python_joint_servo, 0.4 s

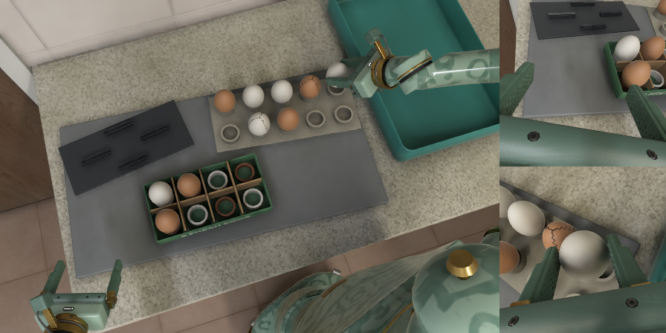R joints 95 68 -122 109 47 -31 -114, 516 -324 125, 68 21 -70, 30 -95 0, 51. L joints -15 66 9 114 -102 44 -40, 448 363 172, 69 -48 -54, -57 -82 0, 100. Torso joints 529. Base. Camera 188 166 1044, 27 -19 -94, -58 -81 0
right.servo_j([1.657, 1.181, -2.125, 1.905, 0.816, -0.547, -1.985])
right.gripper.move(0.051)
left.servo_j([-0.255, 1.152, 0.152, 1.984, -1.784, 0.766, -0.691])
left.gripper.move(0.100)
torso.move(0.529)
base.move(0.000, 0.000, 0.000)

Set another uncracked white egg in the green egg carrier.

right.servo_j([1.650, 1.029, -2.034, 2.036, 0.831, -0.804, -1.750])
right.gripper.move(0.049)
left.servo_j([-0.256, 1.152, 0.153, 1.984, -1.784, 0.766, -0.691])
